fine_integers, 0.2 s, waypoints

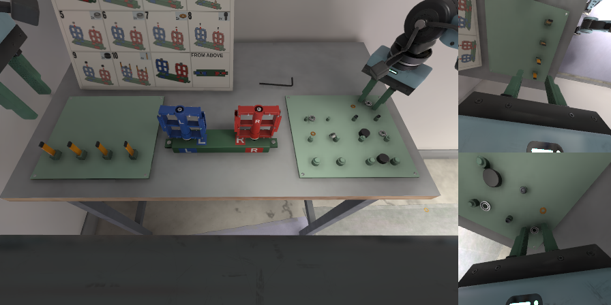R 588 -361 14, 0 0 -100, 70 71 0, 28. L 448 324 165, 0 1 -100, -100 0 0, 45. Base. Head 0 60. Camera 191 0 437, 50 0 -87, 0 -100 0
58821,-36141,1358,11898,29063,67,2774,44794,32387,16522,-22193,22124,179,4486,0,0,0,14,10489

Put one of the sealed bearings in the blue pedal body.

58820,-35641,2858,12020,29013,74,0,44843,32310,16497,-22149,22176,115,4559,1,16,1,29,10476
